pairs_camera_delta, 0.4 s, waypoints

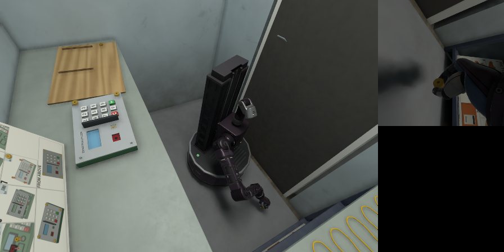R 567 619 1386, -7 94 34, 100 8 -4, 10, tips 13 24 104, 13 56 105, 6 37 55, -8 34 50, -18 34 45. Base. Camera 1501, 7 -64 -77

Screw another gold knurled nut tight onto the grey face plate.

position x=-25 y=-31 z=-74 rotation rx=+23.8 ry=+11.5 rz=+3.1 grip=-10 thumb thumb_x=+1 thumb_y=+7 thumb_z=-2 index index_x=+1 index_y=-7 index_z=-2 middle middle_x=+0 middle_y=+0 middle_z=+0 ring ring_x=+0 ring_y=+1 ring_z=-1 little little_x=+0 little_y=+1 little_z=-1 | base forward=+0 left=+0 turn_left=+0.0
